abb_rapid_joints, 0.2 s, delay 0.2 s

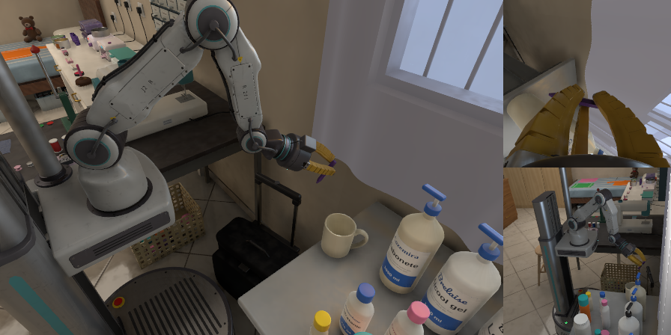R joints 26 45 128 -52 60, 546 -233 931, 77 -37 -51, 62 26 74, 18. Torso joints 501. Camera 13 -624 1435, 45 64 -62, 81 -59 -2
MoveAbsJ [25.7,44.6,128.2,-52.0,60.0], vmax, fine, tool0;
g_MoveTo 18.4;
Set_torso [501.4];

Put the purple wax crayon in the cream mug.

MoveAbsJ [35.8,44.1,119.8,-34.9,59.9], vmax, fine, tool0;
g_MoveTo 13.2;
